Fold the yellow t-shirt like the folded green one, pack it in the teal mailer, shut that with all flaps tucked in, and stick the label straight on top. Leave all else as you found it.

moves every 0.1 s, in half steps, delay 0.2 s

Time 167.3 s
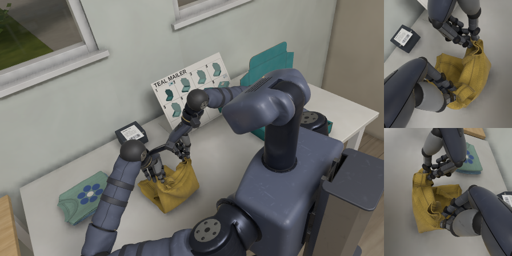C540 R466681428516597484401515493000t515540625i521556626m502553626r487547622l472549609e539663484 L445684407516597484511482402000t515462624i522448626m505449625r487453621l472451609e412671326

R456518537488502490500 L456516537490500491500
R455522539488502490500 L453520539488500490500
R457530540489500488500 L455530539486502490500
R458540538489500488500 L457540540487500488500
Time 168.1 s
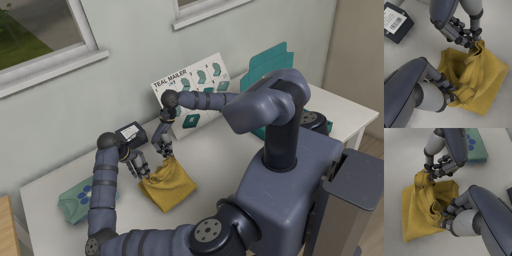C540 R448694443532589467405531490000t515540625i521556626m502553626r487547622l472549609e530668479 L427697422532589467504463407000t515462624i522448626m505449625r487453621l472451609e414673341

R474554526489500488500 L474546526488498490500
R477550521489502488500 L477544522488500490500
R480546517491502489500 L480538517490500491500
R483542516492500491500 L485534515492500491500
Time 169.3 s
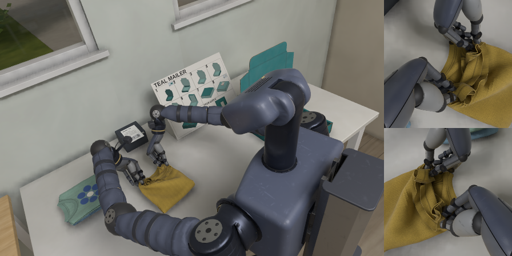C540 R439715452547574452412545484000t515540625i521556626m502553626r487547622l472549609e515673467 L417715432547575452497448415000t515462624i522449626m505449625r487453621l472451609e422673362

hold
R500498500
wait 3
Rt506541477i498477489m503488493r500502500l500502500 Lt505462480i497523489m500509495r500498501l500498500
R500498500t503520490i499491495m502499497r500508500l499508501 Lt503481491i499505498m500499498r500491501l499491501
Rt501495498i500507498m501511499r499518500l499520501 Lt501504499i499490500m500487500r500483501l499484501
Rt500485499i500512499m499513499r500519500l501519500 Lt500514500i499486500m500487500r500482500l500484500
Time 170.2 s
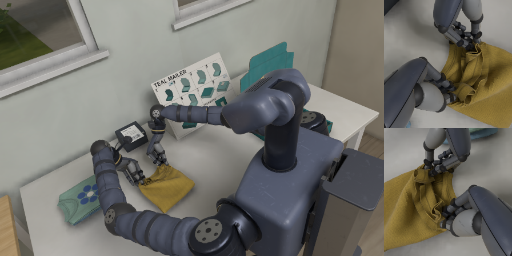C540 R439715452547574452412545484000t515540625i521556626m503553626r487547622l472549609e515673467 L417715432547575452497448415000t515462624i522448626m504449625r487453621l472451609e422673362

Rt500482500i500513500m500514500l501513499 Lt500518501i499482499m500485500
Rt500488501i500508501m500507501l501505499 L500498500t500512501i500490499m500492500r500494499l501493499
Rt500496500i500502500m500502500 Lt500504500i500498499m500497500
Rm500499500 Lt500500501l501497500
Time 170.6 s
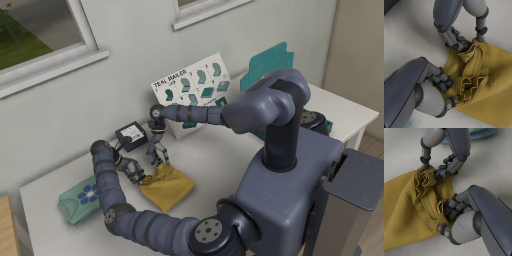C540 R438715452547574452412545484023t515529624i521567625m504567625r487567622l472570610e515673467 L417715432547575452497448415022t515472624i521434626m504434625r487434622l472434610e422673362

Rt500501500i500499500
Lt500499500
Rt500503500r500495500l500495500
R502498501t500507498i500497499m500498499l500494500 L499498498
Rt500509498i500496499m500497499
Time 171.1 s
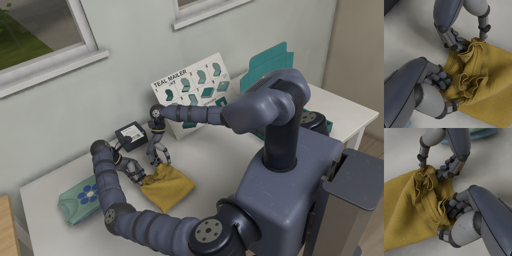C540 R438715452547574452412545484028t515525624i521568625m504568625r487568622l472571609e515673467 L417715432547575452497448415028t515475624i521432625m504431625r487432621l473429609e422673362

Rt500505499r500498500
Rt500500501i500499500
R501498502r500499500l500499500
Rt500498501m500500501r500499500l500498500
Rr500498500
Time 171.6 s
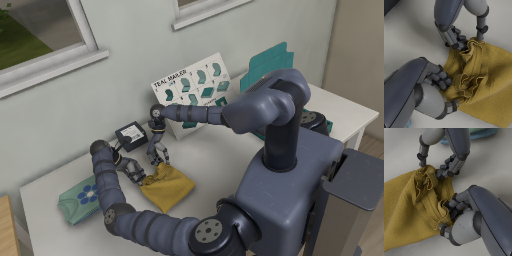C540 R439715452547574452412545484018t515532623i521565624m504566624r487563622l472565609e515673467 L417715431547575452497448415028t515475624i521432625m504431625r487432621l473429609e422673361

Rt500499500l500498500
Rm500499500
Ri500500501r500499500
R496500505501500502500t500499501 L494498505501500502500
R490498514507500506500 L484498512505500506500
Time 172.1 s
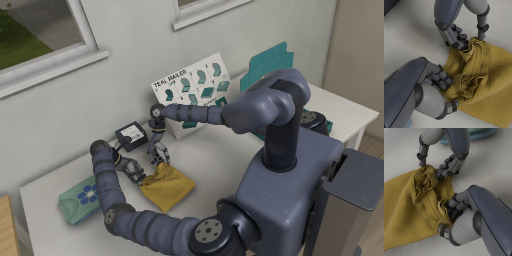C540 R439715453547574452412545484020t515530624i521565625m504565625r487561622l472563609e515673467 L417715431547575452497448415028t515475624i521432625m504431625r487432621l473429609e422673361

R483494522511500512500r500499500l500499500 L475494520508500509500
R479490529516500515500t500501500i500499500m500499500l500498500 L470492525511500512500
R484486527520500518500t500496500i500503500m500503500r500509500l501509500 L473486521515500515500
R492482514521500521500m500504500l500508500e528492527 L480482511516500515500
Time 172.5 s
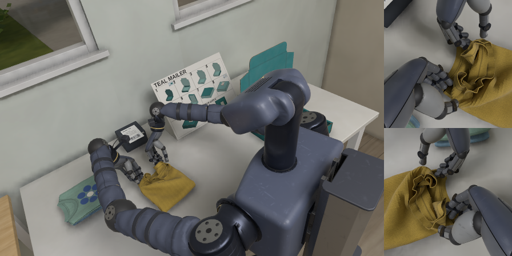C540 R436714457542580457409540486021t515529625i521565626m504565625r487560622l472562609e515672467 L412714435543579456499451413028t515475624i521432625m504431625r487432621l473429609e422671363

R501474504521502521500l500508500 L485474502520500518500
R508462500523500521500 L490466497521500521500
R513454499521500521500 L493458496521500521500e476496447
R514450502519500520500 L495452494520500518500
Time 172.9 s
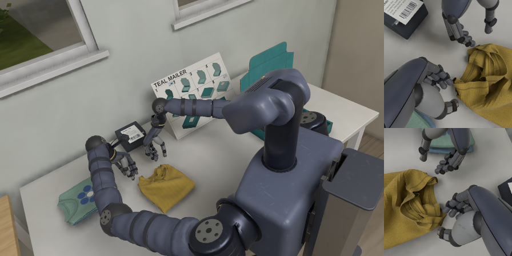C540 R434710460528591471404527492028t515526625i521568626m504568625r487569622l472570610e520670472 L407710437532589467505464407028t515475624i521432625m504431625r487432621l473429609e420671360

R514454502516500517500 L497454495516500515500
R512460501513500512500 L499462498513500512500
R508472502508500509500 L498474499508500507500
L500488500503500503500
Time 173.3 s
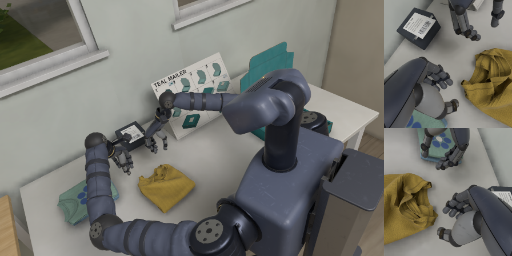C540 R436701461516597483401515495028t515525625i521568626m504569625r487569622l472571610e529668478 L406701437520596478508476403028t515475624i521432625m504431625r487432621l473429609e416670350

R500498500502500501500
R500500500
hold
R506500500 L504500499502498501500t500507500i500493500m500493500r500493500l500493500
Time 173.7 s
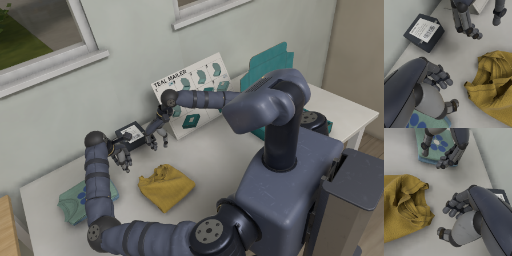C540 R437697461512599488401511496028t515525625i521568626m504569625r487569622l472571610e531667480 L406698437517597482509481402028t515475624i521432625m504431625r487432621l473429609e415669348

R516498501501500502500 L509500498503496503500
R529496502503502503500 L515500498505492506500
R539494503505502504500 L525500499506488508500
R549492502505502506500 L532502499506484508500
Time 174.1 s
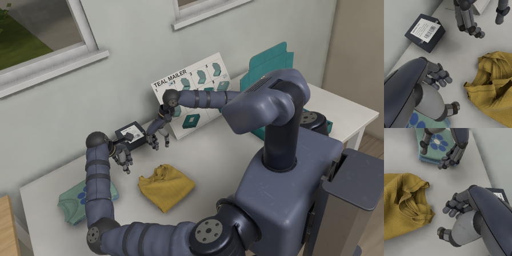C540 R439697462511599489401510496028t515525625i521568626m504569625r487569622l472571610e533667480 L407698437515598484512482402040t515481624i521426625m504425625r487425621l473423609e415670347

R558492502507504506500 L536504498507482510500
R564492502508504507500 L542506498511480514500
R568490501508504509500 L547508497511476514500
R571490498508504509500 L552510499511474512500
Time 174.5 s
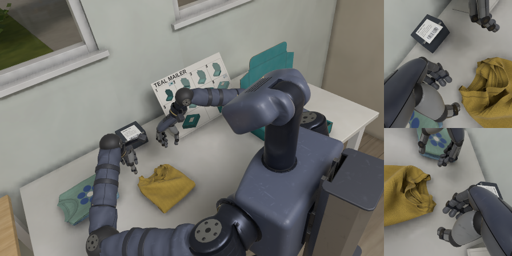C540 R449695462507599493400507498028t515525625i521568626m504569625r487569622l472571610e544668484 L413699437511599490523488404042t515481624i521425625m504424625r487425621l473422609e414672342

R572488496508504507500e574488511 L556512502509472511500
R571488493505506504500 L558520500506470508500
R569488493502506501500 L562530501503468503500
R560490493499506498500 L556538502500470500500
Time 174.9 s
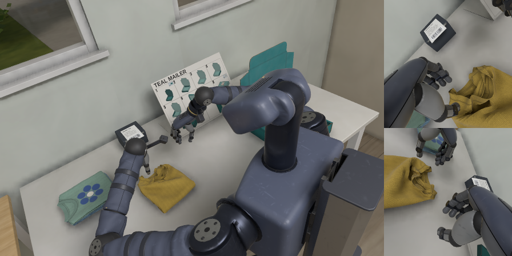C540 R466693462500600500400500503028t515525625i521568626m504569625r487569622l472571610e561668487 L425702437501600500545500411042t515481624i521425625m504424625r487425621l473422609e415677340

R550492494499506498500 L539540503498474499500
R537496494 L522542502498480499500
R526500495500502500500 L508544502
R518500497 L502540501
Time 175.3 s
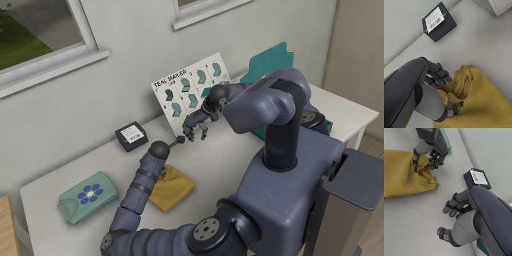C540 R479691461500600500400500507028t515525625i521568626m504569625r487569622l472571610e573665488 L436710438500600500563500423042t515482624i521425625m504424625r487425621l473422609e419683346

R511500497498502499500 L500530500
L500520500
hold
R500498500 L498502499
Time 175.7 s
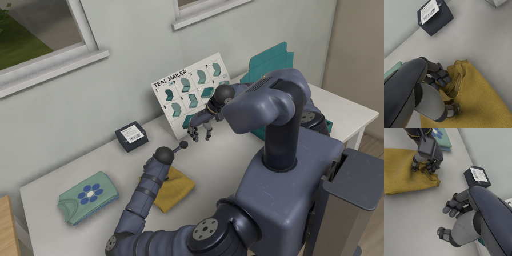C540 R482691460500600499400500509028t515525625i521568626m504569625r487569622l472571610e578665487 L436718438500600500565500424042t515482624i521425625m504424625r487425621l473422609e422687346

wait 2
Lt500498500i500501500m500501500r500501500l500501500
Lt500495500i500504500m500504500r500504500l500504500
hold
Lt500496500i500505500m500504500r500504500l500504500
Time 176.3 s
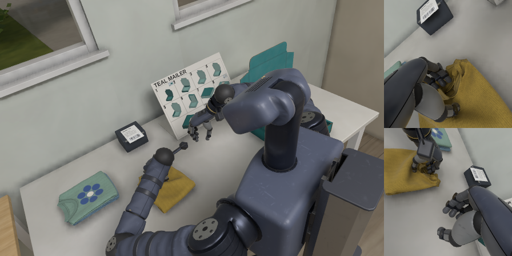C540 R482691460500600499400500509028t515525625i521568626m504569625r487569622l472571610e578665487 L436718438500600500565500424042t515481624i521425625m504424625r487425621l473422609e422688346

Lt500497500i500504500m500504500r500504500l500504500
Lt500497500i500504500m500504500r500504500l500505500
Lt500497500i500504500m500504500r500504500l500505500
Lt500496500i500504500m500504500r500504500l500505500
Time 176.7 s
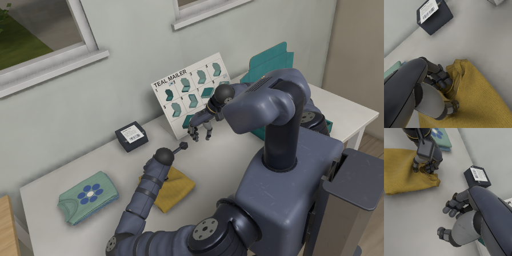C540 R482691460500600499400500509028t515525625i521568626m504569625r487569622l472571610e578665487 L436718438500600500565500424032t515476624i521430625m504429625r487429621l473427609e422688346

Li500504500m500504500r500504500l500505500
Lt500496500i500505500m500504500r500504500l500505500
Lt500496500i500505500m500504500r500504500l500505500
Lt500496500i500505500m500504500r500504500l500505500
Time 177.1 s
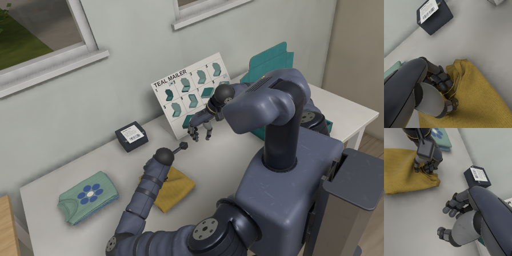C540 R482691460500600499400500509028t515525625i521568626m504569625r487569622l472571610e578665487 L436718438500600500565500424022t515472624i521436625m504435625r487435621l472434609e422688346

Lt500496500i500505500m500504500r500504500l500505500
Lt500496500i500505500m500504500r500504500l500506500
Lt499496500i500505500m500504500r500504500l500506500
Lt499496500i500505500m500504500r500504500l500506500
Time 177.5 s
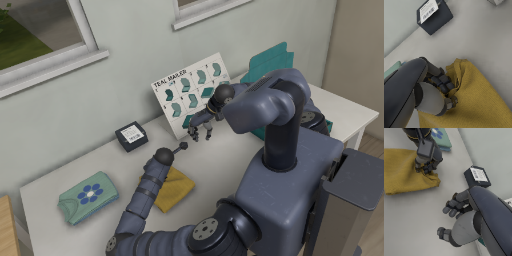C540 R482691460500600499400500509028t515525625i521568626m504569625r487569622l472571610e578665487 L436718438500600500565500424012t516468624i521442625m504440625r487440621l472441609e422688346

Lt500495500i500506500m500505500r500505500l500506500
Lt500495500i500506499m500505500r500505500
Lt500494500i500506498m500505500r500505500
Lt500493500m500505500r500505500
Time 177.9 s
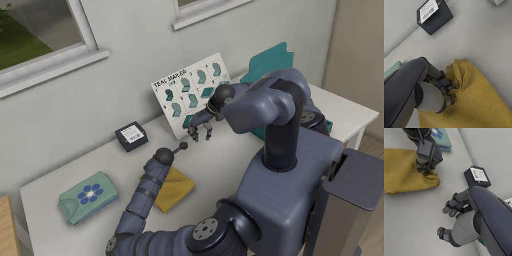C540 R482691460500600499400500509028t515525625i521568626m504569625r487569622l472571610e578665487 L436718438500600500565500424002t515463625i521447626m504445625r487446621l472448610e422688346

Lt500491499m500505500r501504500
Lt502485495i499507498m500503498
Lt504469486i498516493m500508495
Lt507456475i497525488m501512493r500501500
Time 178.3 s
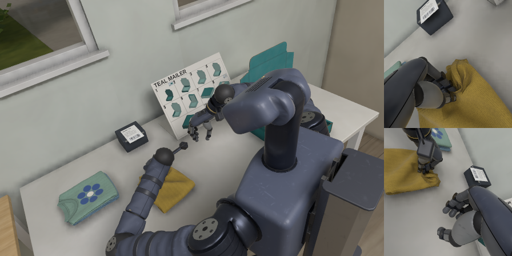C540 R482691460500600499400500509028t515525625i521568626m504569625r487569622l472571610e578665487 L436718438500600500565500424000t514462626i521449626m504450626r487452622l472451609e422688346

Lt507457473i496524487m501513493
Lt507459475i495522488
Li496523488
hold
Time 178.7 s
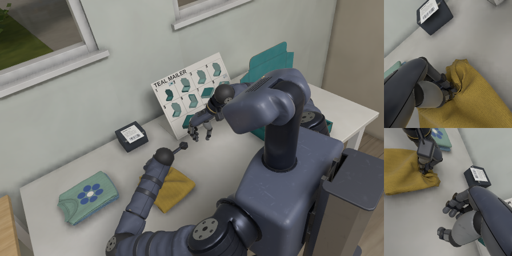C540 R482691460500600499400500509028t515525625i521568626m504569625r487569622l472571610e578665487 L436718438500600500565500424000t514455624i522452625m504450626r488453622l472451609e422688346

hold
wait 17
L497492503499500498500
L494484507495500494500e494482513
L491480510492500493500
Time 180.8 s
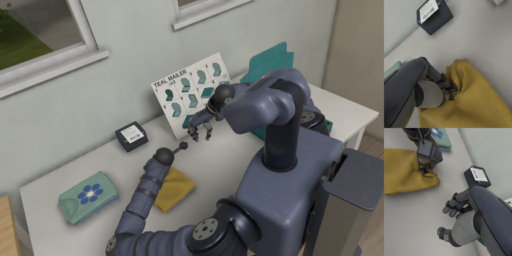C540 R482691460500600499400500509028t515525625i521568626m504569625r487569622l472571610e578665487 L436718438500600500565500424000t514455624i522451625m507449626r488453622l472451609e422688346

R500500500 L485482515488498490500
L479486521485498485500
L474492526480500482500
L469496528477500479500
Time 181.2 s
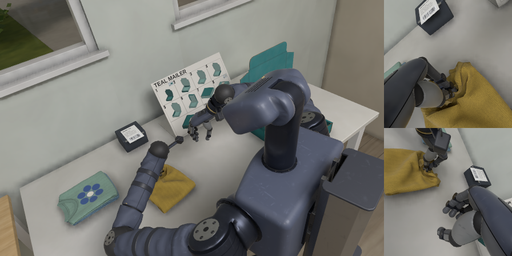C540 R482691460500600499400500509028t515525625i521568626m504569625r487569622l472571610e578665487 L434715440506600494565492425000t514454624i522451625m507449626r488453622l472451609e421684350

L466498530477500479500
L471502527477500479500
L474506524479500479500
L477510521481500480500
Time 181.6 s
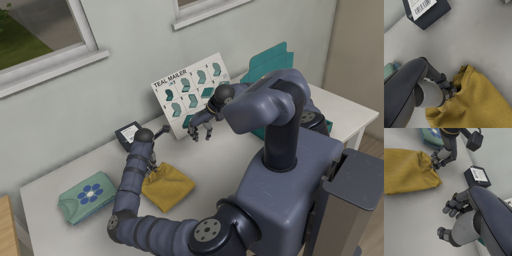C540 R482691460500600499400500509028t515525625i521568626m504569625r487569622l472571610e578665487 L428713446522595478562469428000t515454624i522451625m508448626r488453622l472451609e423678360

L483512516482500482500
L486514513485500485500
L489512509488500490500
hold
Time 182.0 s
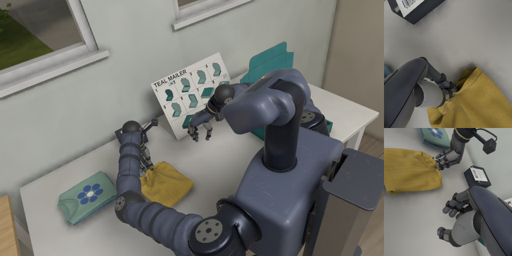C540 R482691460500600499400500509028t515525625i521568626m504569625r487569622l472571610e578665487 L424715449536586463555449434000t515454624i522451625m508448626r488453622l472451609e429673372

hold
hold
hold
L499500502501500498500t506461476
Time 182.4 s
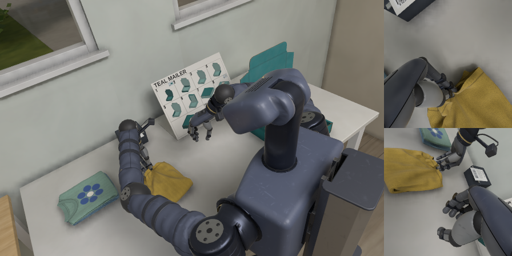C540 R482691460500600499400500509028t515525625i521568626m504569625r487569622l472571610e578665487 L423717451540582459553443437000t515454624i522451625m508448626r488453622l472451609e432670376

L497498503t504473485i497514493m497508495r499495501l499496500
L496498505500500500500t502499497i499498498m497497498r500490500l499488501
L497498503t501517501i499486501m499488500r499478502l500481501
L498498501t501522501i499482500m499486499r500484500l501486500
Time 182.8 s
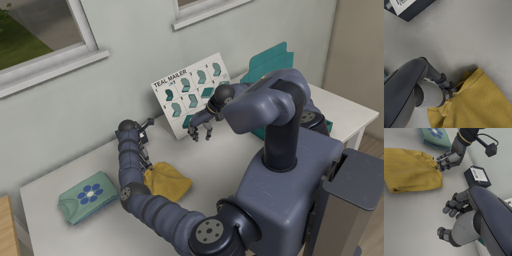C540 R482691460500600499400500509028t515525625i521568626m504569625r487569622l472571610e578665487 L422717451540582459553443437000t514454624i523450625m507448626r487452622l472450609e432670377

L497498503t502522502i498483500m499487500l501494499
L497498503t500508501i499493500m499494500l501497499
L497498503i499499500m500499500
Lt500497500i500502500
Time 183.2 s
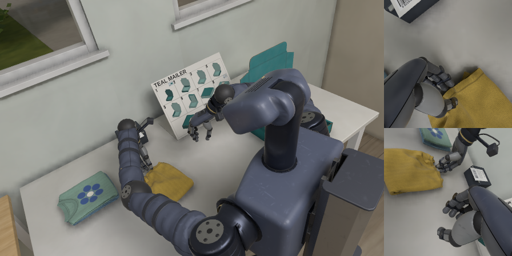C540 R482691460500600499400500509028t515525625i521568626m504569625r487569622l472571610e578665487 L422716452540582459553443437025t515474624i521433625m504433625r487433622l472433610e433669378

hold
hold
R499500496502502501500t500494500i500506500m500506500r500506500l500506500 L494494507505500506500
R500500492502504501500t500488500i500512500m500512500r500512500l501511500 L485486515510500509500
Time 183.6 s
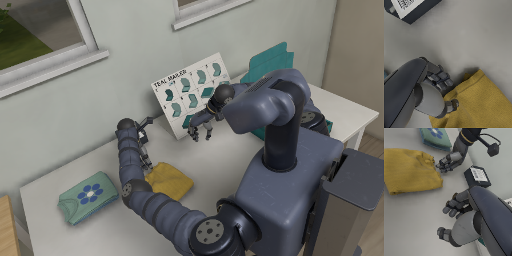C540 R482691460500600499400500509028t515525625i521568626m504569625r487569622l472571610e578665487 L421716452540582459553443437027t515474625i521432625m504432625r487433622l473431609e433668379

R498500485500504500500 L480482517513500512500
R497500482501504498500l500506499 L479478515515502515500
R493500479501508498500 L484472506518506516500
R491502474500512500500l500501500 L485466494519510514500
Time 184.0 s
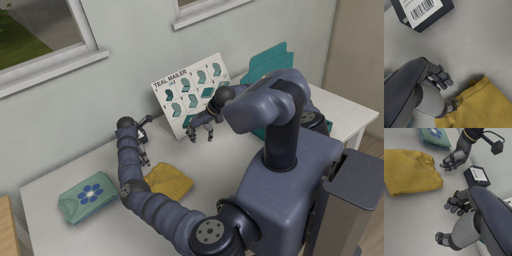C540 R482691458500600500401500511050t515515625i521579626m504580625r487580622l473582610e577665488 L418713455534588465556452433026t515474625i521432625m504432625r487433622l473431609e432668378

R484502468500516500500 L488458484521518512500e462504452
R480502463500518500500 L485450479522522511500e461498447
R474504459502520501500 L484448475522522511500e465502442
R471504456502522501500 L483450472524524511500e465500440
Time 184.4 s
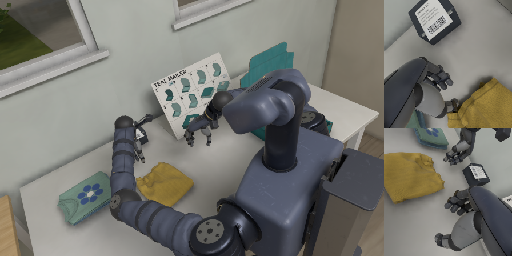C540 R480691453500600500402500520052t515513625i521580626m504581625r487581622l473583609e570666488 L415706455522594475554467423026t515474625i521432625m504432625r487433622l473431609e426668369

R469506456500522500500 L481458472520528510500e472502444
R467506455500522500500 L482468470515532506500e478502452
R465508456500524500500 L482474470511534505500
R464510458500524500500 L482474468507536504500
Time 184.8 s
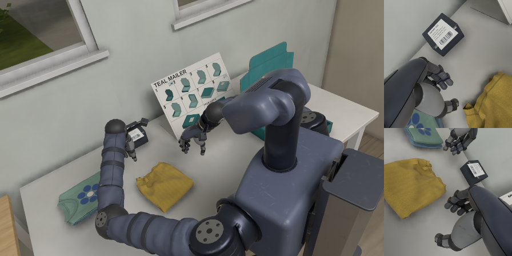C540 R474692443500600500406500535052t515513625i521580626m504581625r487581622l473583609e554668487 L410696449510599489540485410026t515474625i521432625m504432625r487433622l473431609e418669357

R464512458500524500500e424494476 L483476466508534502500
R464512458500522500500e428474477 L483480464506532502500
R464510460500520500500e432466476 L487484465506532502500
R464510465500520500500e437466473 L489488468506528502500
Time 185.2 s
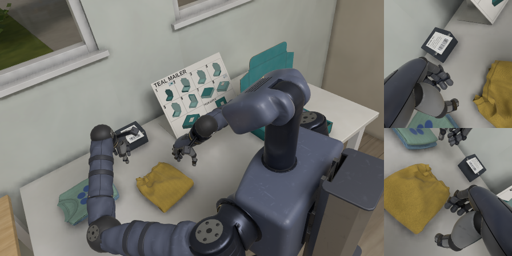C540 R465695433500600500416500554052t515513625i521580626m504581625r487581622l473583609e536669481 L406690442504600495512494401026t515474625i521432625m504432625r487433622l473431609e415669348

R467510470500518500500e445470474 L488492469506524502500
R471510471500514500500e451470473 L489496472503522503500
R476510476500512500500e464468481 L492498477501520502500
R480508482500510500500e471472483 L493498481502516501500
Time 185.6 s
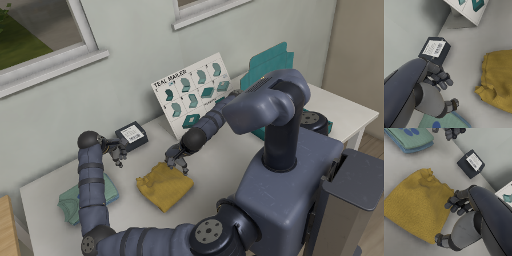C540 R457697425501600500424500565052t515513625i521580626m504581625r487581622l473583609e522662476 L403687435501600499492499400026t515474625i521432625m504432625r487433622l473431609e413669341

R490504491e486482492 L497498489
R497500497
L500500500500500500500
hold
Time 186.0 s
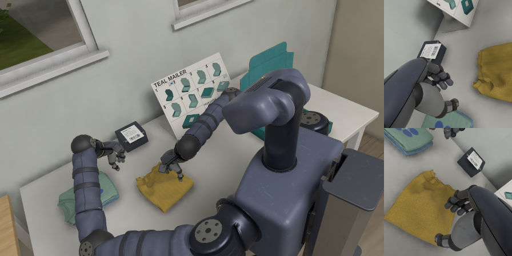C540 R454699422501600500428500570052t515513625i521580626m504581625r487581622l473583609e516656472 L402687431500600500482500402026t515474625i521432625m504432625r487433622l473431609e413669338

L500500500
R501502498t500505500i500496500m500496500r500496500l500497500
R500510494501500502500i500495500m500495500r500495500l500496500e493498494
R499520489505500506500i500498500m500499500l500496500e492496493
R496532484506500508500t501514498i500493499m500497500e486490490
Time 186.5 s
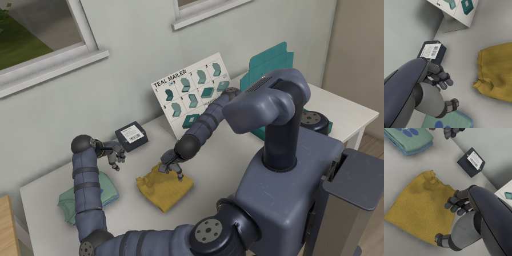C540 R454699422500600500428500570050t515514625i521579626m504580625r487580622l473582609e516656472 L402687431500600500482500402026t515474625i521432625m504432625r487433622l473431609e413669338

R495544482508500509500t500504500i500497500m500499500e482502484
R496554486508502509500t500497500i500501500e482520482
R496558491506502508500i500503500e489530486
R497556495505500506500t500496500
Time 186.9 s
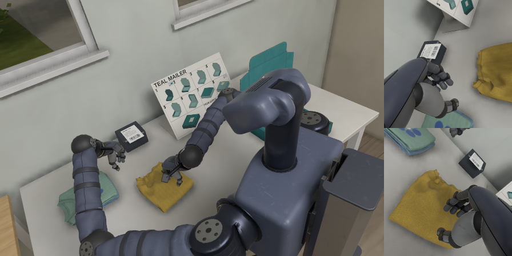C540 R453704419496600504428494570036t515524624i521573625m504576625r487576622l473579609e513656469 L402687431500600500482500402026t515474625i521432625m504432625r487433622l473431609e413669338

R499550498
R501540498
R500528500
R500514500
